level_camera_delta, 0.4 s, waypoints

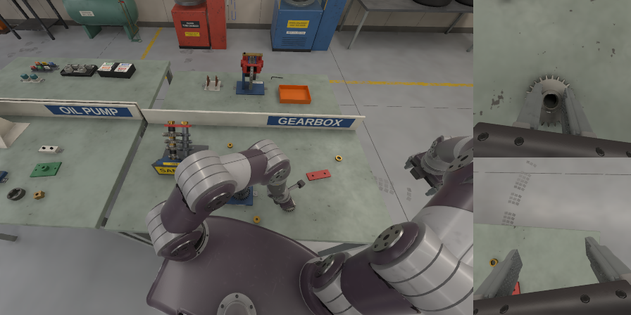R 631 572 289, 44 89 9, 20 1 -98, 94. L 245 833 301, 45 89 9, 20 0 -98, 30. Base. Camera 1683, 0 83 55, 100 0 0

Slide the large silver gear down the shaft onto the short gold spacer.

R500500500 L500491500500500500490
